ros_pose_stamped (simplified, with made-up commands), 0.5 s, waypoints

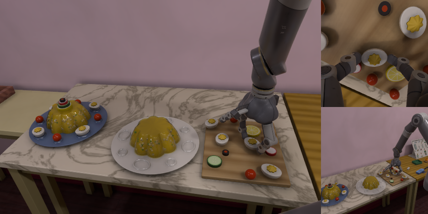R 510 -146 45, 4 1 -100, 99 13 4, 53, tips 0 -39 176, 30 124 157, 0 37 178, -30 124 158. Base. Camera -33 277 592, 82 -19 -53, -27 -96 -7
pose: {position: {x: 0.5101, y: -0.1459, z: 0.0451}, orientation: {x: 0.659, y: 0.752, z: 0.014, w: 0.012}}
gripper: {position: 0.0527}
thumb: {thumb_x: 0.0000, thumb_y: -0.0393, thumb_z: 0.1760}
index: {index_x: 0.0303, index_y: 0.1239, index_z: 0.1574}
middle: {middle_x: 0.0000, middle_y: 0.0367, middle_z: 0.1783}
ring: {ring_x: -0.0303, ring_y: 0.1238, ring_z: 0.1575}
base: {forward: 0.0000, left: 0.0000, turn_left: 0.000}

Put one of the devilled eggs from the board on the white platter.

pose: {position: {x: 0.5153, y: -0.1087, z: 0.1078}, orientation: {x: 0.631, y: 0.776, z: 0.012, w: 0.010}}
gripper: {position: 0.0375}
thumb: {thumb_x: 0.0000, thumb_y: -0.0353, thumb_z: 0.1751}
index: {index_x: 0.0303, index_y: 0.1120, index_z: 0.1666}
middle: {middle_x: 0.0000, middle_y: 0.0307, middle_z: 0.1773}
ring: {ring_x: -0.0303, ring_y: 0.1118, ring_z: 0.1668}
